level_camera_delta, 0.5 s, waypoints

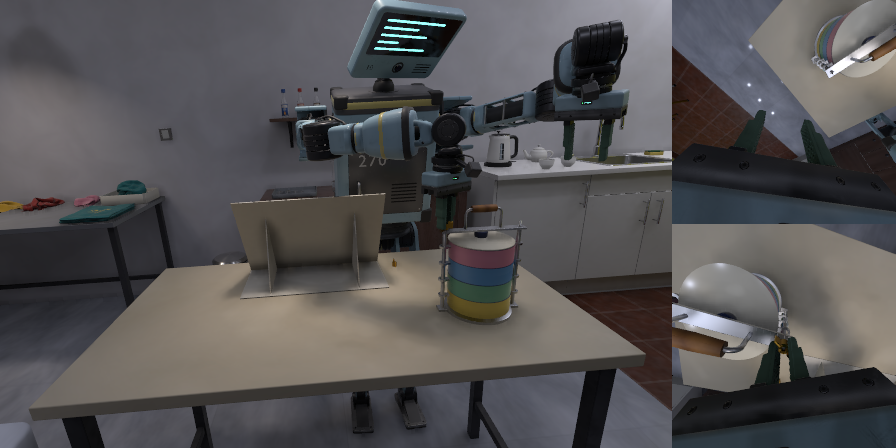R 240 242 777, -1 100 0, -85 -1 -53, 13. L 516 97 744, 11 99 9, -66 1 75, 50. Base. Camera 1287, -1 29 96, 100 5 0

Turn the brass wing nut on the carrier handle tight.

R500500499500559499487 L500499500501500501500 B500500500
